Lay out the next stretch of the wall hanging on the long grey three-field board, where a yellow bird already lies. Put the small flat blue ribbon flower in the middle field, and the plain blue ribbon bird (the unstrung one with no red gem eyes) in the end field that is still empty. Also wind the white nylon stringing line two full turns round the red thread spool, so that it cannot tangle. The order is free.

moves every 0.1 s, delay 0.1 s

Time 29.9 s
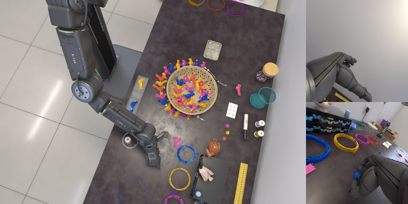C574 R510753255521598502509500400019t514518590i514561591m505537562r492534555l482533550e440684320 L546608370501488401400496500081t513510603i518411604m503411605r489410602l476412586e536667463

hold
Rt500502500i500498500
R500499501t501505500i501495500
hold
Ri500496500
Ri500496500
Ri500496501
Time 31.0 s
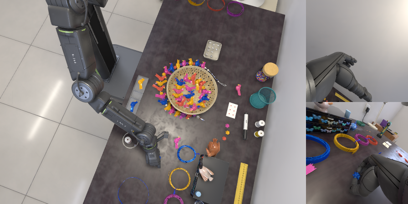C574 R510752255521598502508500400009t515523590i515553592m505537562r492534555l482533550e440684320 L546608370501488401400496500081t513510603i518411604m503411605r489410602l476412586e536667463

Rm500500497r500500498
Rt500503499i500497499r500500497
Rm500500497l500500498
hold
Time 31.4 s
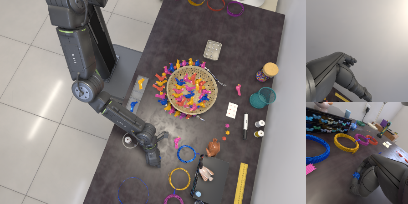C574 R510753255521598502508500400008t515524590i515552591m506537560r492534553l482533548e440684320 L546608370501488401400496500081t513510603i518411604m503411605r489410602l476412586e536667463

Rr500501499l500501498
Rr500501499
R499498501
R499491502
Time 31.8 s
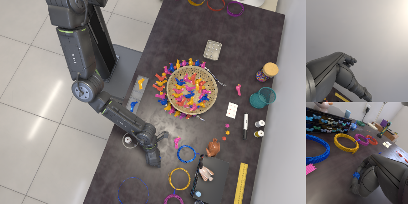C574 R510752255521598502508500400008t515524590i515552592m506537558r492534552l482533547e440684320 L546608370501488401400496500081t513510603i518411604m503411605r489410602l476412586e536667463

R498482505500500499500e487496494
R493471516501498494500
R488465531502495487500
R482469546503492482500
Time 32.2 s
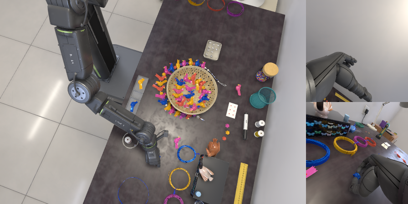C574 R509747257523597502509500400007t515525590i515552592m506537558r492535551l482534546e435683318 L546608370501488401400496500081t513510603i518411604m503411605r489410602l476412586e536667463

R479478555504491480500 L498499502
R477489560505492479500
R477496562505492479500
R476499563504492481500
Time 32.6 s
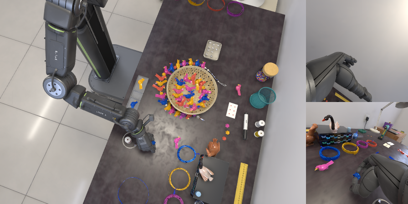C574 R503739274544590509518501402007t515525590i515552592m506537558r492535551l482534546e412682324 L545608370501488401400496500081t513510603i518411604m503411605r489410602l476412586e536667463

R476500563502492485500
R477500564499492496500
R478499564496492508500e473498533
R480498564494492516500
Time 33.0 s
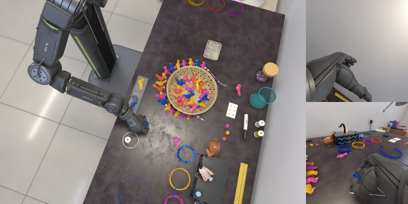C574 R496739293557581515526500403007t515525590i515552592m506537558r492535551l482534546e396683339 L546608370501488401400496500081t513510603i518411604m503411605r489410602l476412586e536667463

R481499563493492519500
R481504562493492520500
R482510559493492520500
R484514550494493517500e498504522
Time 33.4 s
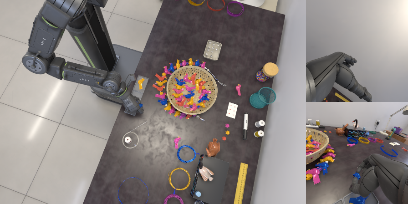C574 R489739315540591514535498406007t515525590i515552592m506537558r492535551l482534546e390683350 L546608370501488401400496500081t513510603i518411604m503411605r489410602l476412586e536667463

R488515539495494513500
R493511523498496508500
R497506511
hold
